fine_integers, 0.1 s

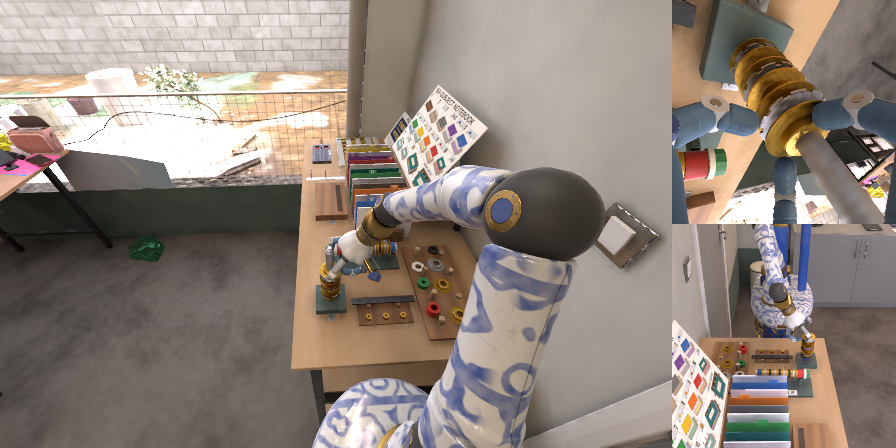R 478 126 145, 4 50 -87, 7 86 50, 43, tips 0 -28 131, 29 13 132, -24 15 131. Base. Camera 22 146 735, 74 -4 -68, -5 -100 0
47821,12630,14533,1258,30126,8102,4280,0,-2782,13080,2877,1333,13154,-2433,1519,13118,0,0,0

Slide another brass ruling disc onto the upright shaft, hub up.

47495,11952,14911,1351,30085,8088,3490,0,-2778,13081,1477,1333,12854,-2400,1516,13115,9,0,0
